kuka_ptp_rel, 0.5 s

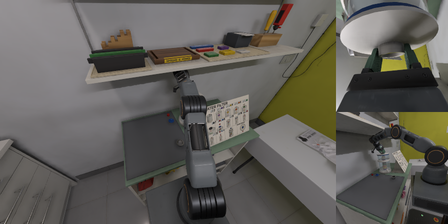R joints 16 50 47 -35 87 -82, 603 -263 286, -20 -53 -82, 94 -35 0, 55. Torso joints 511. Base. Camera 18 139 745, 69 -25 -68, -33 -94 0

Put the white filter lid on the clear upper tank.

PTP_REL {A1 0.01, A2 0.12, A3 -0.06, A4 0.07, A5 -0.01, A6 -0.01}
GRIP(66.3)
